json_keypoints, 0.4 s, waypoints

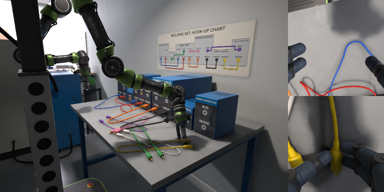R 465 -494 818, 12 -4 -99, 55 84 3, 10, tips 0 -14 144, 12 13 146, -12 14 147. L 229 290 1004, 5 -2 -100, 29 96 0, 84, tips 0 51 145, 12 -50 146, -12 -50 147. Base. Camera -149 -1044 1230, 55 80 -22, 82 -57 0
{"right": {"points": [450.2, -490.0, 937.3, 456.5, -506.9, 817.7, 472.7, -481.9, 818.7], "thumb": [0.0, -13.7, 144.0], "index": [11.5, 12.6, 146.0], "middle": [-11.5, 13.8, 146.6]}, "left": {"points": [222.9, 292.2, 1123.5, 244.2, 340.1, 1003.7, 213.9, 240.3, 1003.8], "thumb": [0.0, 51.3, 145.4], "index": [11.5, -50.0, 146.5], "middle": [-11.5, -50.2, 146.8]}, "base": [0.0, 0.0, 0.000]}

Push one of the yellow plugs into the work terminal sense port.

{"right": {"points": [476.2, -441.9, 996.9, 490.1, -453.5, 877.9, 495.5, -434.3, 878.3], "thumb": [0.0, 5.3, 135.5], "index": [11.5, -3.4, 139.5], "middle": [-11.5, -4.2, 139.1]}, "left": {"points": [222.8, 292.1, 1123.6, 244.3, 340.3, 1003.7, 213.7, 239.8, 1003.8], "thumb": [0.0, 52.3, 145.0], "index": [11.5, -50.3, 146.4], "middle": [-11.5, -50.8, 147.0]}}
